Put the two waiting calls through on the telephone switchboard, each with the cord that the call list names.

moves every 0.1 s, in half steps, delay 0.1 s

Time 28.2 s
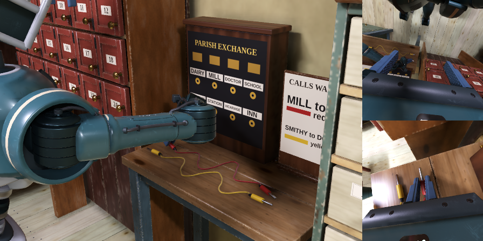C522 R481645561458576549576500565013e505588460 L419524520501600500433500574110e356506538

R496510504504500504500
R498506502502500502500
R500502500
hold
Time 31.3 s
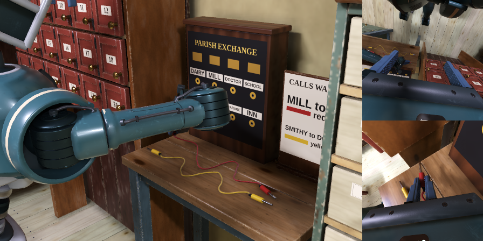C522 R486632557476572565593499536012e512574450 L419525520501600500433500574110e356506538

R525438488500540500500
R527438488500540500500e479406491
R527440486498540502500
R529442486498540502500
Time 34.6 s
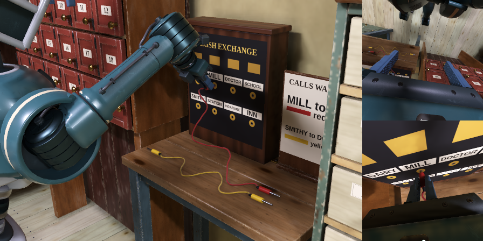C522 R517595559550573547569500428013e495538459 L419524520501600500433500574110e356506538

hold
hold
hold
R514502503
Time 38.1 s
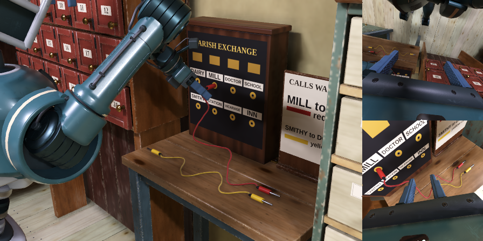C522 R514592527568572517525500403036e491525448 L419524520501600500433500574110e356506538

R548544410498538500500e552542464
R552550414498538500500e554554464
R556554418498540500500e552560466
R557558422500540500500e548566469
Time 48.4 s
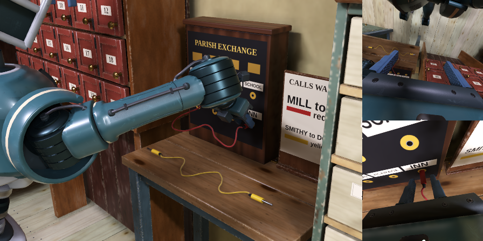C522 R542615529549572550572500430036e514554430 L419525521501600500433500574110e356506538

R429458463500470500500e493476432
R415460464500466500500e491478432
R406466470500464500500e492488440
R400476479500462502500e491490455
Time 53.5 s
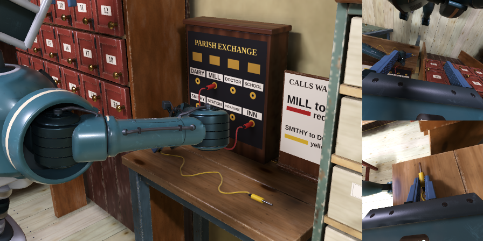C522 R472643548452572550572500569012e512584448 L419525521501600500433500574110e356506538

R513454509500534500500e504434494
R513460509500538500500
R513464509500538500500
R513472509500538500500
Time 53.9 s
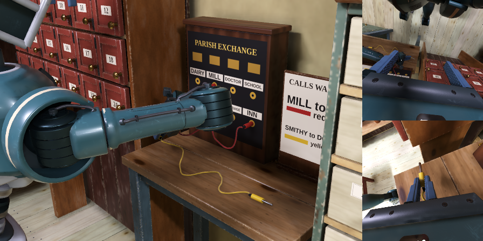C522 R474633549462572558583500555012e513571447 L419524520501600500433500574110e356506538

R515474511500540500500
R517476509500540500500e469420522
R517478509500540500500e475448518
R517482511500542500500e487480513
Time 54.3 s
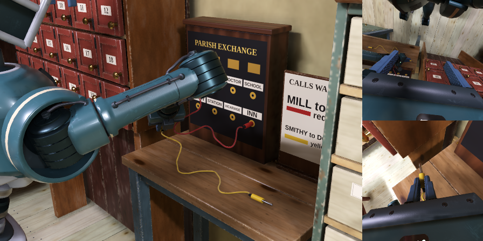C522 R477627551482572567596500527012e508554450 L419525521501600500433500574110e356506538

R519482511500542500500
R519482511500542500500
R519484513500540500500
R519486513502540500500
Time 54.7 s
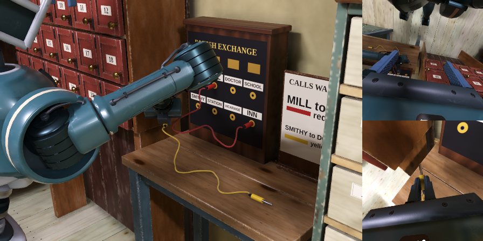C522 R481623553503572569600500497010e506551452 L419524520501600500433500574110e356506538

R521486513502540500500
R521486513500540500500e482494529
R521488515500540500500e476490534
R523490516500538500500e476494536
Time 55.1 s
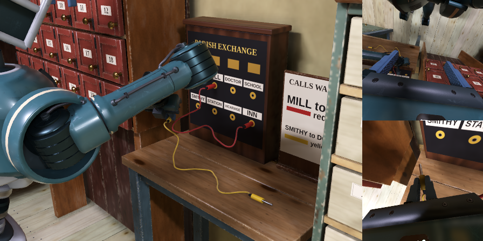C522 R484620556520572567596500472013e503552457 L419524520501600500433500574110e356506538

R525492516500538500500e476498536
R527492518500538500500e474500536
R527494520500536500500
R525496520500528500500
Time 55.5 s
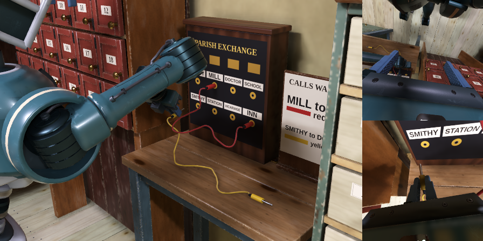C522 R490618560540572557582500443013e498551465 L419525520501600500433500574110e356506538

R521498517500522500500
R517498513500516500500
R511500509500510500500
R506500506
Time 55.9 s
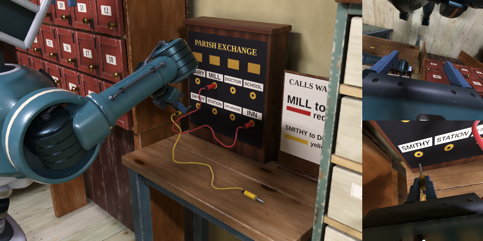C522 R494617564549572549571500430013e494553471 L419524520501600500433500574110e356506538

hold
hold
hold
R506502504494500504500
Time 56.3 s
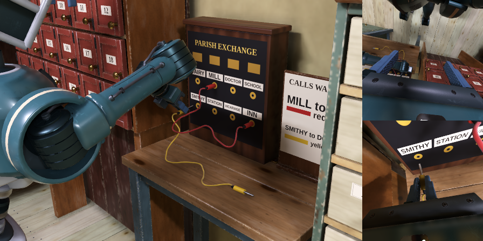C522 R496617565550572548569500428013e493553472 L419524520501600500433500574110e356506538

R513504507491500511500
R517504513491498511500
R519504517494498506500
R519502519
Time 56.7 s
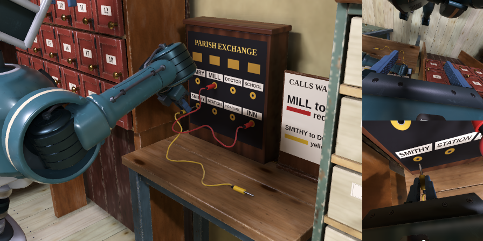C522 R498618567546577544570500428013e493555472 L419524520501600500433500574110e356506538

R517500517
R519500517
R523500518
R525502518500502500500
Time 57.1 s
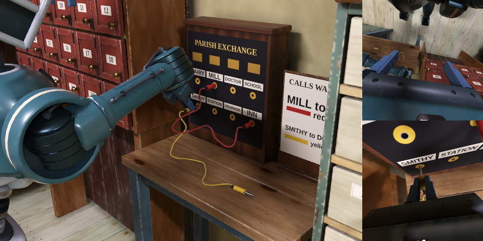C522 R502618571545578544570500429013e492558474 L419524520501600500433500574110e356506538

R527500520
R532500522
R534502524
hold
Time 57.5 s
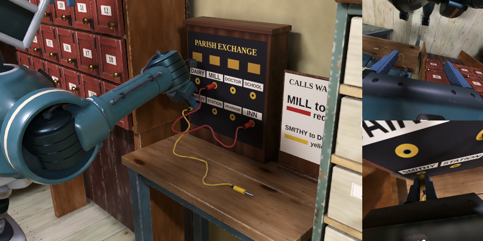C522 R505618574544579543570500428013e490561477 L419524520501600500433500574110e356506538

R521502513
hold
hold
R510502503
R504502498
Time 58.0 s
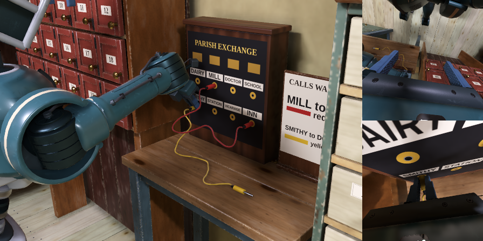C522 R506618575544579543570500428013e489562478 L419524520501600500433500574110e356506538

R502502496
R498502494
hold
R498502494
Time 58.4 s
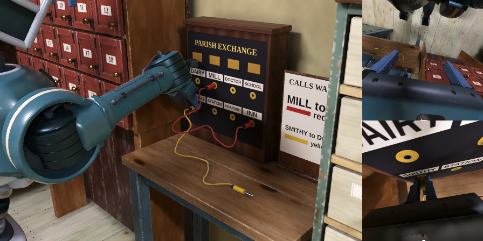C522 R506618575545578544570500428013e490561477 L419525521501600500433500574110e356506538

hold
hold
R500498498500500500500
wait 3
R500500500
hold
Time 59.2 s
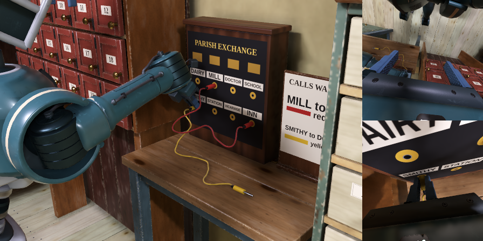C522 R506618575545578544570501428013e490561477 L419525521501600500433500574110e356506538

hold
hold
R500500500500500500510
R500500500500500500507
hold
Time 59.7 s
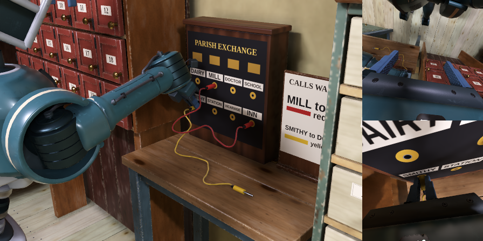C522 R506618575545578544570500428014e490561477 L419524520501600500433500574110e356506538

hold
R498500498500500500516
R491496491500502500500
R483490479500506498500
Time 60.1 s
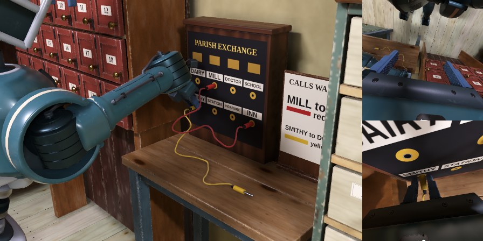C522 R505618575545578544570500428027e490561477 L419525520501600500433500574110e356506538

R469482464500512498500
R458472449500518498500
R449466431500524500500
R446466418500528500500
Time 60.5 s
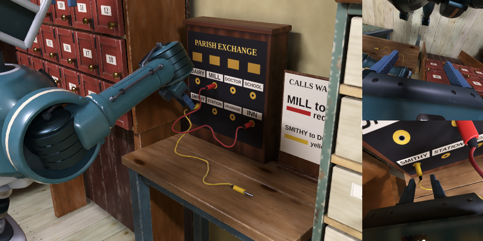C522 R498613566550577539562500421036e492555474 L419525521501600500433500574110e356506538

R449470405500530498500
R459474397500534498500e500450468
R470480392500536500500
R480488387500536500500
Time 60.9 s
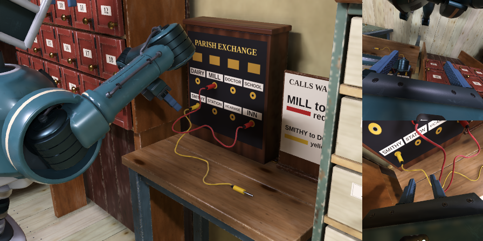C522 R489607545559576528542500409036e492544467 L419525520501600500433500574110e356506538

R492496382500538498500
R506504383498538498500
R518512384498538498500
R526518388498540498500e523492454
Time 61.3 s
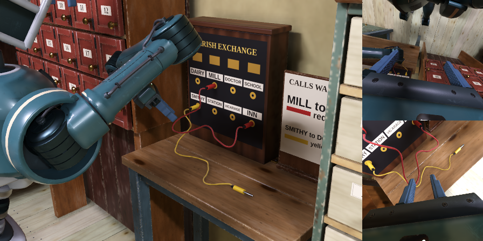C522 R489607520565575511517500401036e496539459 L419524520501600500433500574110e356506538

R537526391498542498500e525498454
R545530399498540498500e529508452
R554536406498540498500e531518454
R560540416498540498500e531522456
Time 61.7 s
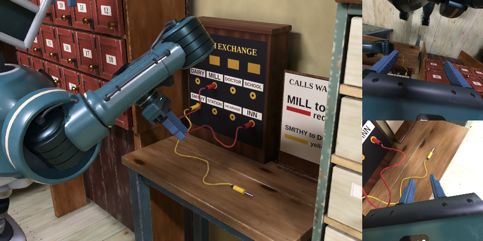C522 R499613498566574492488500401036e502539448 L419525520501600500433500574110e356506538

R565544431500540498500e527528462
R568546443498540498500e524532470
R571548457498540498500e521536485
R572548473498538498500e518538497
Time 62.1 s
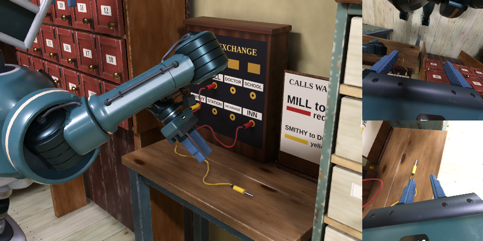C522 R513622484562573472459500409036e508544440 L419525520501600500433500574110e356506538

R569548489498536498500e513540511
R562544504498534498500e506540528
R551536515500528498500
R539526519500522498500
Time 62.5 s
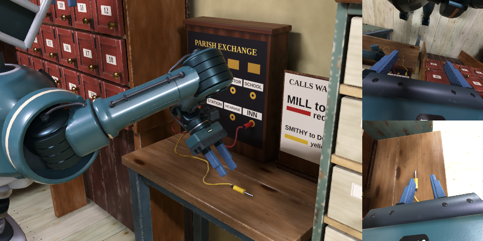C522 R528632483553572456436499423036e510553442 L419524520501600500433500574110e356506538

R525516516500514498500
R513510511500508500500
R504504506
hold
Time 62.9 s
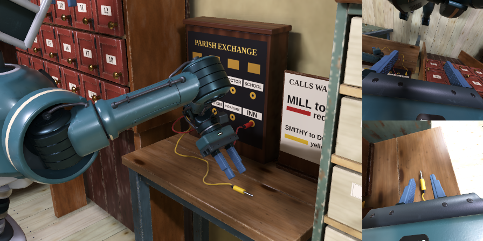C522 R532635486548572450429499430036e510558448 L419524520501600500433500574110e356506538

R500500502
hold
R502502500
R504510500
R506520502
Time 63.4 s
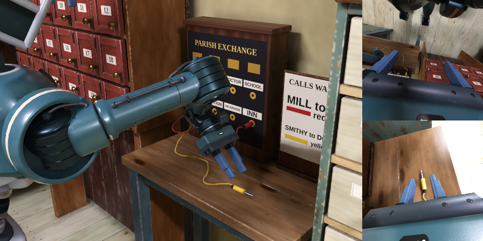C522 R533635486549572451429500429036e510558448 L419524520501600500433500574110e356506538

R506534502
R506542502
R504542502e504536506
R502532502e506536500
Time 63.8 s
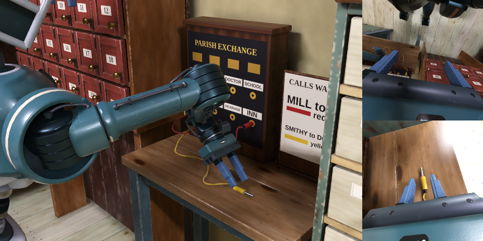C522 R534643487549572451429499429036e510562450 L419524520501600500433500574110e356506538

R500522498e504524500
R500512498e502512500
R500506500
hold
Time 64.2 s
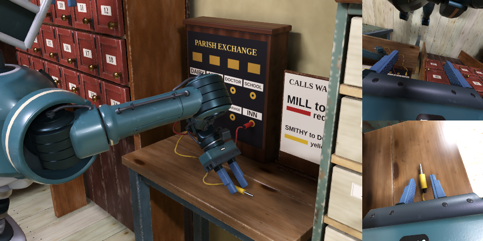C522 R534647487549572451429499429036e511568450 L419524520501600500433500574110e356506538

hold
hold
R500500500500500500464
hold
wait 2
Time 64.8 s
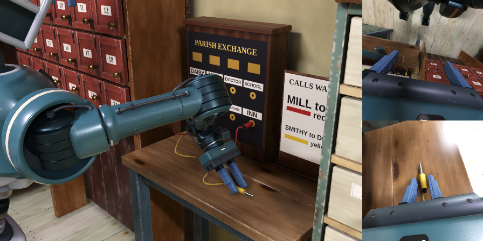C522 R534647487549572451429500429027e511568450 L419525520501600500433500574110e356506538

hold
hold
R498498498
R494492494
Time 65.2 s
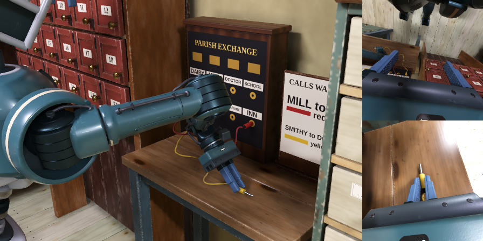C522 R534647487549572451429500429012e511568450 L419524520501600500433500574110e356506538

R483478491
R469460488500498500500
R461444493500492500500
R458436503500478500500
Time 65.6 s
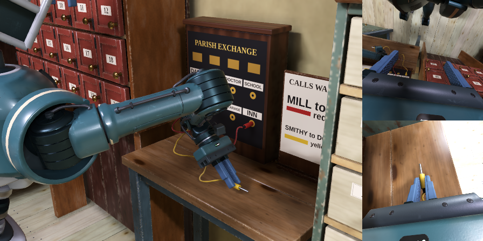C522 R531643485549572451430500429012e512564447 L419525520501600500433500574110e356506538

R459436515500466500500
R464440525500462500500
R472446530500462500500
R476450534498462500500
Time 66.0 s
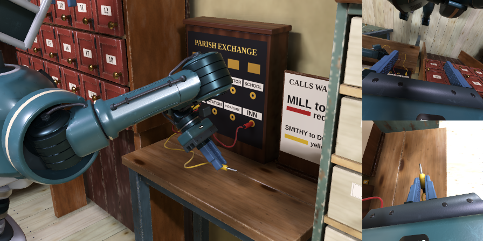C522 R521628488560572465450500414012e511555444 L419524520501600500433500574110e356506538

R481452537500462500500
R483454539500462500500
R485458541500460500500e489466493
R487460543500460500500
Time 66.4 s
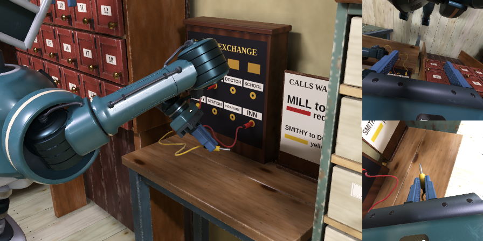C522 R517618496568572483476500403012e509548442 L419524520501600500433500574110e356506538

R489462543500462500500
R493462545500462500500
R493464547502462500500
R497466550502462502500
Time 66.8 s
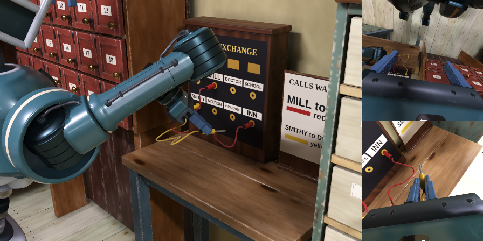C522 R514610505570572503505499400012e507543441 L419525520501600500433500574110e356506538

R499468550500462502500
R504468552500460500500
R508470554500460500500e499492486
R512470555502462500500
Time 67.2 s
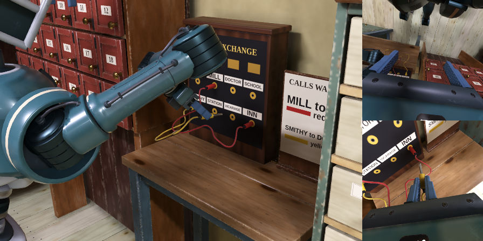C522 R514603515566572521530499405012e507541438 L419524520501600500433500574110e356506538

R516474557502464500500
R522480559500464500500
R528484554500466500500
R531488548502472500500
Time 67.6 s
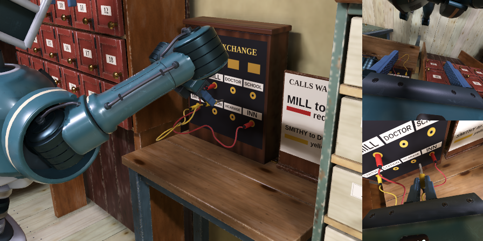C522 R517597529557572540558499418012e507541436 L419524520501600500433500574110e356506538

R529492538500478500500
R522496527500486500500
R513500515500492500500
R507500508
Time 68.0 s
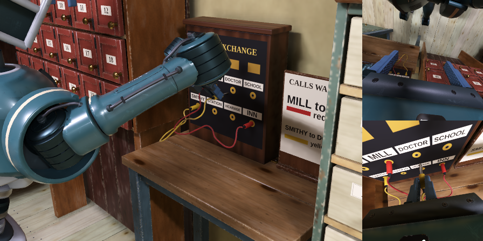C522 R522596536550572548569500427012e509544436 L419524521501600500433500574110e356506538

R502500502
hold
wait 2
R504498504
R509496509
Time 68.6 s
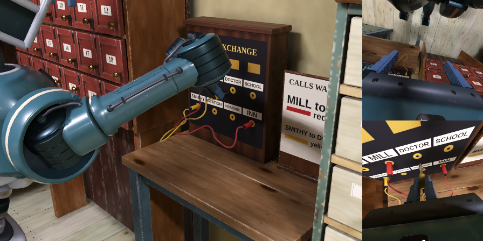C522 R523596537550572548569500428012e509545437 L419524520501600500433500574110e356506538

R511496515e495496512
R513498517
R515498515
R519500515
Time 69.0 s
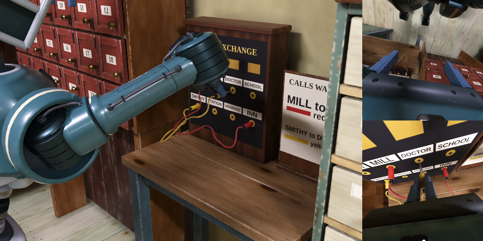C522 R525595539550572548569500428012e508544439 L419525520501600500433500574110e356506538

R521500517
R523502518
R523502518
R525502520
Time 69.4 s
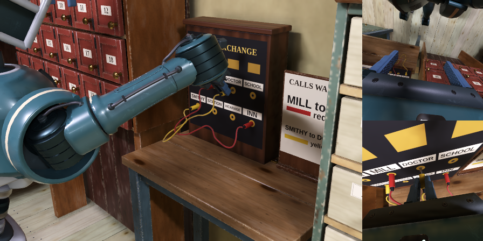C522 R529595543550572548569500428012e508546442 L419524520501600500433500574110e356506538

R525502520
R527502520
R521502515
hold
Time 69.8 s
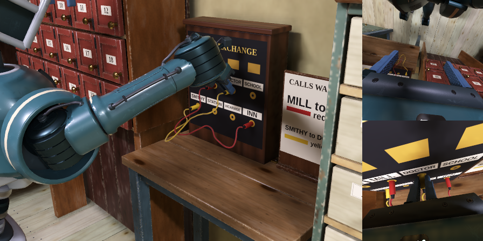C522 R532595546549573547569500428012e507547445 L419524520501600500433500574110e356506538

hold
R511502507
R504502500
R500502496
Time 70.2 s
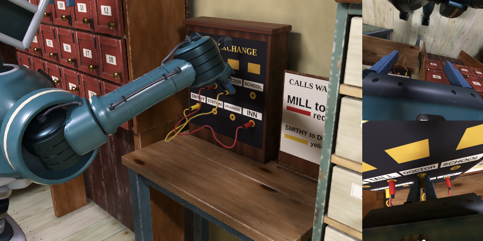C522 R532595546549573547569500428012e508547445 L419524520501600500433500574110e356506538

R498502494
hold
R496500496
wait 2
R500498498500500500500
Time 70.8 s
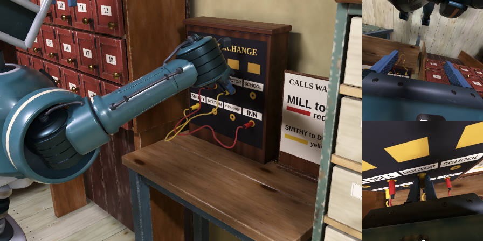C522 R532595546550572548570500428012e508547444 L420525521501600500433500574110e356506538

hold
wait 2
R500500500
hold
hold
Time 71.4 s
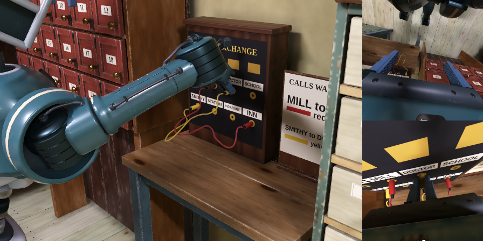C522 R532595546550572548570500428012e508547444 L419524520501600500433500574110e356506538

hold
R500500500500500500510
R500500500500500500508
hold
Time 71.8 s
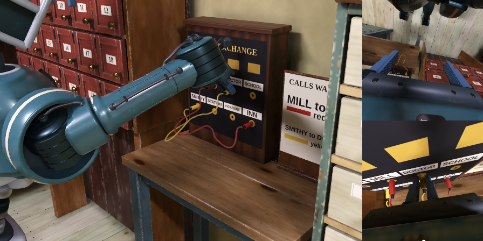C522 R532595546550572548570500428021e508547444 L419524520501600500433500574110e356506538

hold
R498498498500500500516
R493494492
R489488487
